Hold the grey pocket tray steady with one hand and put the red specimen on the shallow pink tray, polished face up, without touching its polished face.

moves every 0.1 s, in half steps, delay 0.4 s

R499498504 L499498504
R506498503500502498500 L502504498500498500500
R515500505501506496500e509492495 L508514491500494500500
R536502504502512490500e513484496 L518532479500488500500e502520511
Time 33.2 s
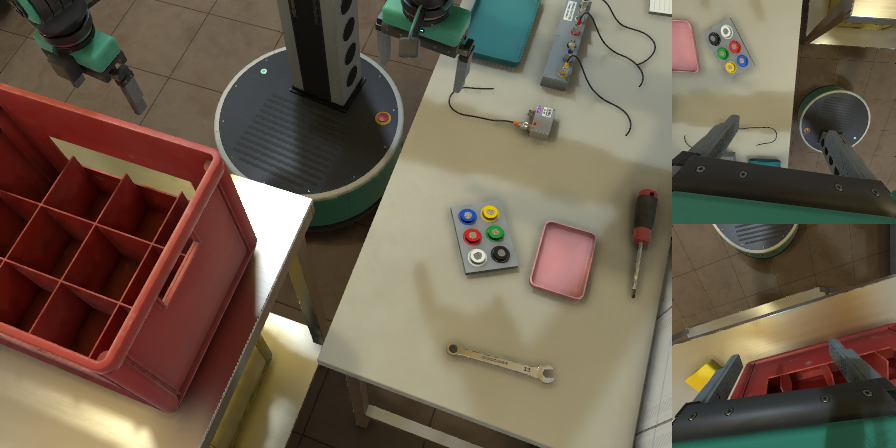C564 R399693400500600501588500452110e336659465 L517693403501600500413501549110e589678446

R558502506505518485500e520492489 L528552466500482500500e504532513
R574504507506522479500 L536566456498478500500e502536514
R584506509506526477500 L540576448498476500500e502532514
R584508509508528475500 L540578446500474500500
R584508509508528475500 L542580446500474500500
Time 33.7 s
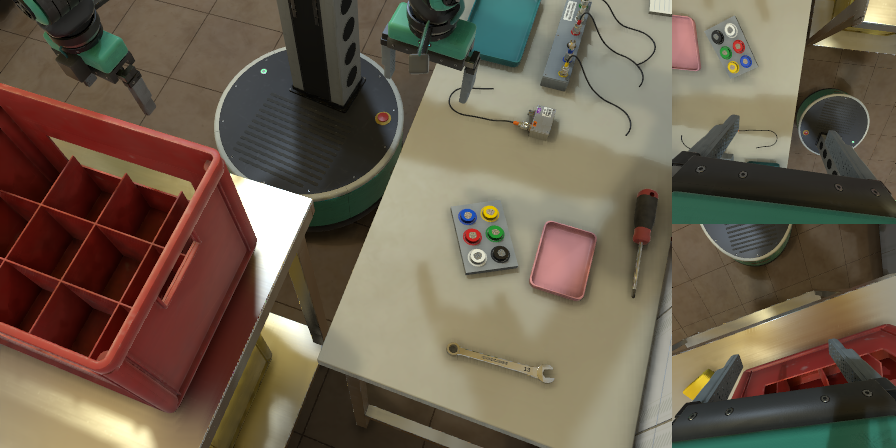C564 R404693400505600502584497446110e337657465 L520698400501600500410500543110e590680448

R584508507506528475500 L544580447498474500500e501516508
R584512507506526477500 L544578447498474500500
R582514506506526477500 L542578445498472500500e497512495
R582514506506528475500 L542580445498472500500e496502489
R574514505506526477500 L540572448498476500500
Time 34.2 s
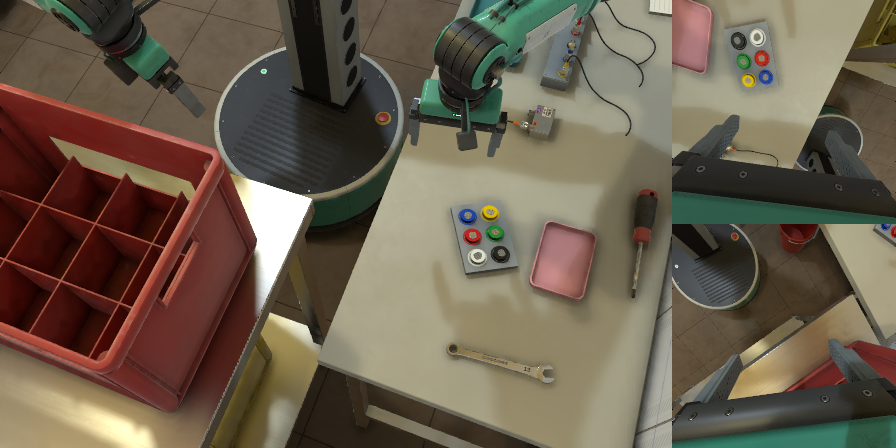C564 R427696402527596505566485427110e343662460 L531720385500600501402500521110e591687452

R564512505506522479500 L534562455498478500500e493492481
R548508504503518484500 L526546466498482500500e493496483
R532504504502512490500 L516528478498488500500
R517502505501506494500 L508512489
L502504498
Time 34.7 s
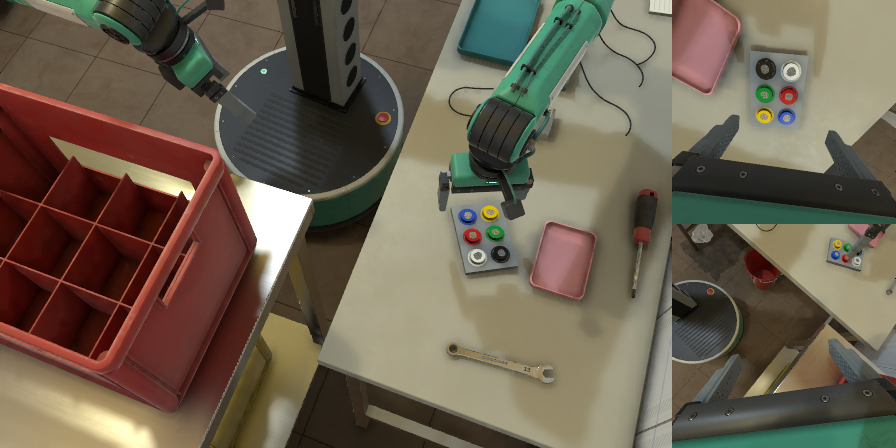C564 R448700402547588502542479412110e349671457 L542741370500600501400500497110e590689451

L500498502498500500500
hold
hold
hold
hold
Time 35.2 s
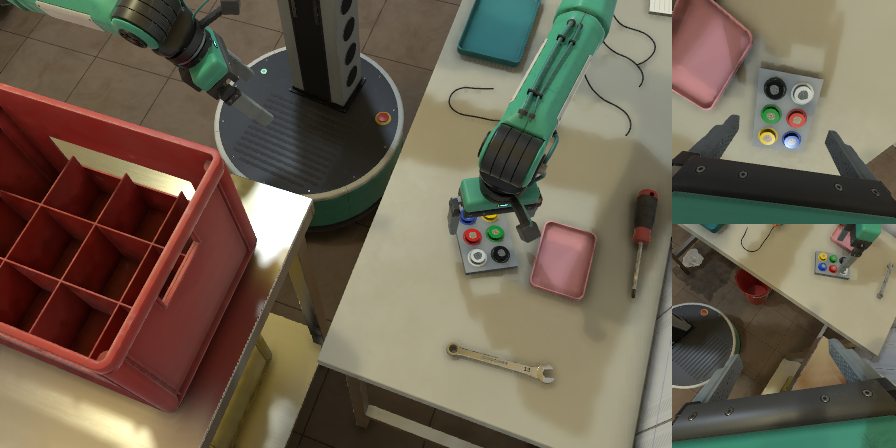C564 R455701402553585499534478408110e351674456 L545747365500600501401500490110e589688448

R497496506 L497496506
L497494506
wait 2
L500500502
L500506502
L502514502
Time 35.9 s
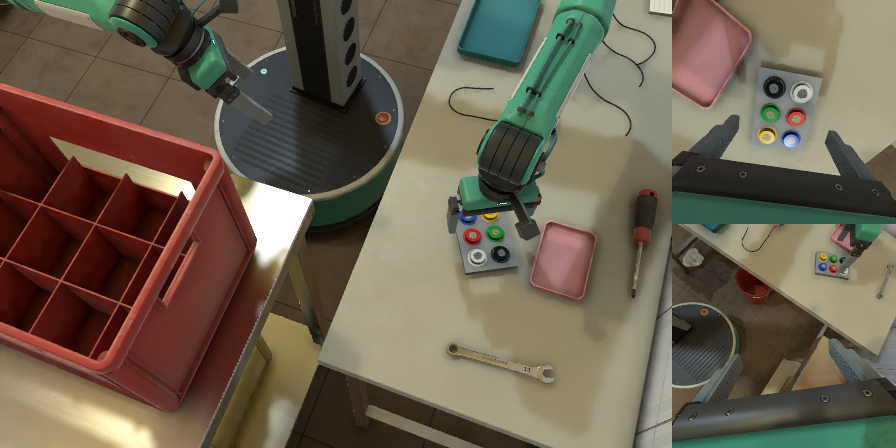C564 R454701403553585499534478409110e351674456 L545747366500600500401500490110e589689449

L502526502
L502538502
L502540502
L500536502
L500524502
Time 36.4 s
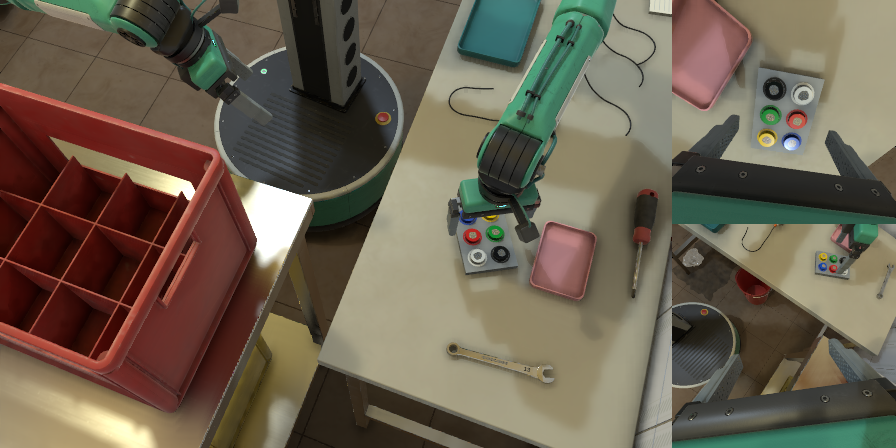C564 R454701403553585499534478409110e351674456 L545749366500600500401500490110e589689448

L499514504
L499506504
hold
L500498502
L498498502500500500473
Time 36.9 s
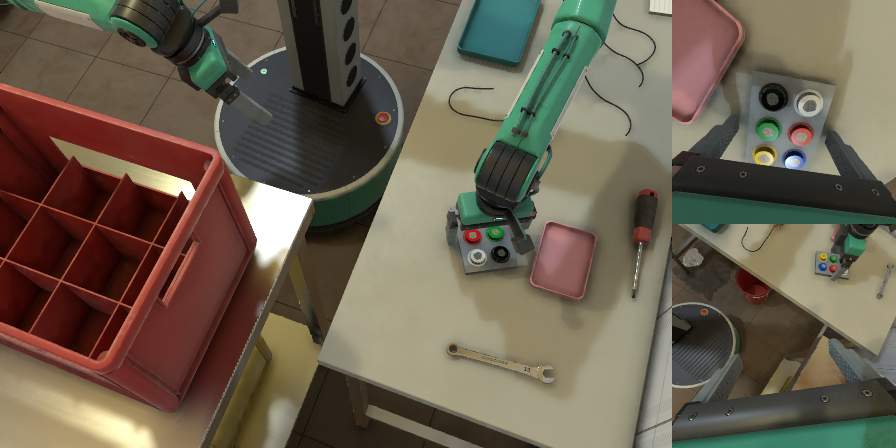C564 R454701403553585499534478409110e351674456 L546759365500600500401500490110e589688447

hold
L500496502
hold
hold
hold
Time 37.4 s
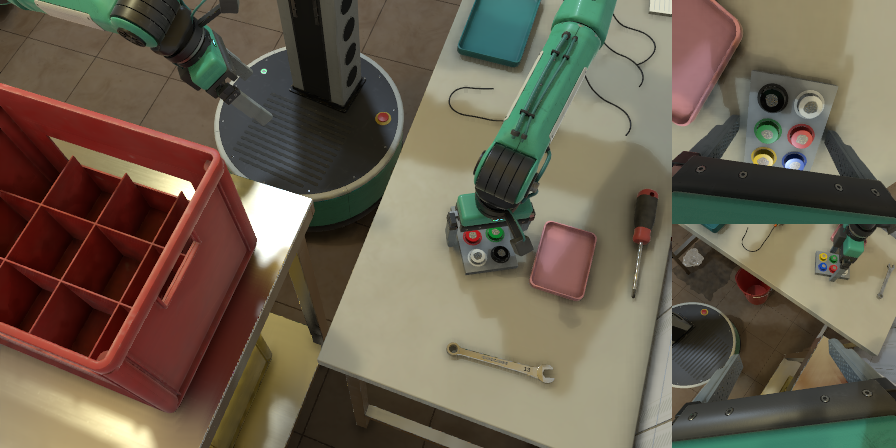C564 R454701403553585499534478409110e351674456 L545760366500600500401500490098e589688447

R508502503501502496500 L495492507500496500500
R518510503501506494500 L490488510500492500500
R536520502504514489500 L482488519500482500500
R550530503505520483500 L475492528500472500500
R560540503506524479500 L467496535500466500500e503502507
R563544501506526477500 L463496538500464500500
R563548501506528475500 L463496538500462500500
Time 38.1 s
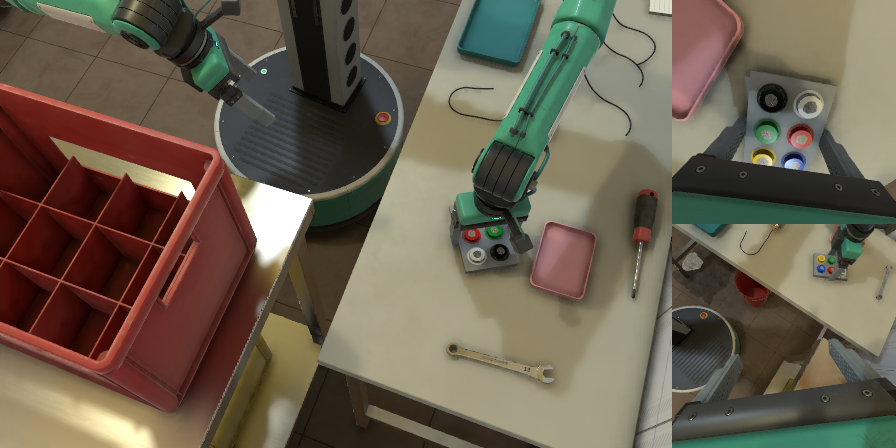C564 R456702403555583498531477408110e351676456 L545759366500600500401500487090e589688447

R560552503506528477500 L463496538500462500500
R559556502506528477500 L463496538500462502500
R557558502506528477500 L463496538500462502500
R557560502506526475500 L463496538502462500500
R557562502506526475500 L465496536502462500500
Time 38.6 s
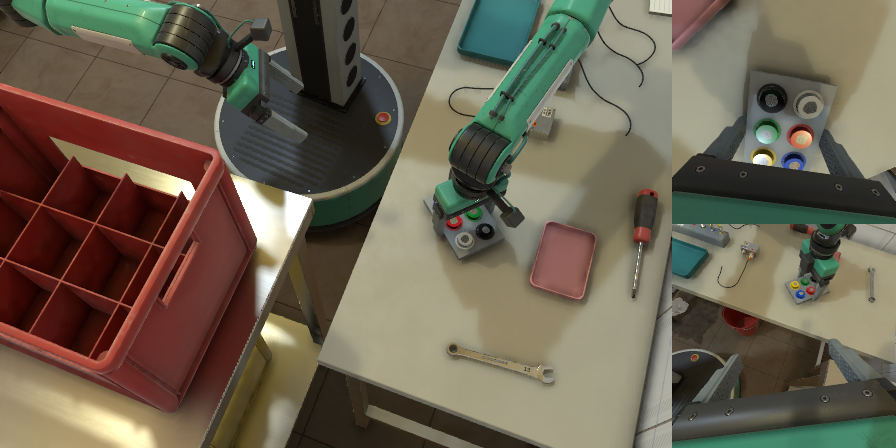C564 R472713402569572489506480402110e355688455 L536759375500600500410500457090e590691451

R555564500506528477500 L463498536500464500500e499496496
R555564500506528477500 L463498536500464500500e499492494
R549558500506524479500 L468496533500466500500e499492494
R538550501505522483500 L472496530500470500500
R526534501502516488500 L482502521500480500500
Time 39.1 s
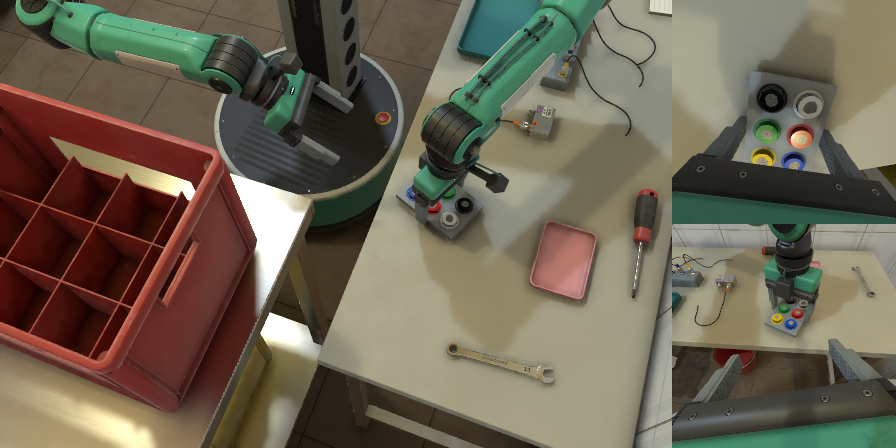C564 R488730402578557475477488403110e362704457 L527758384500600500431500428090e590693452

R516522501501510494500 L490506512500490500500
R508508501501504496500
R502500502 L498498502
hold
hold
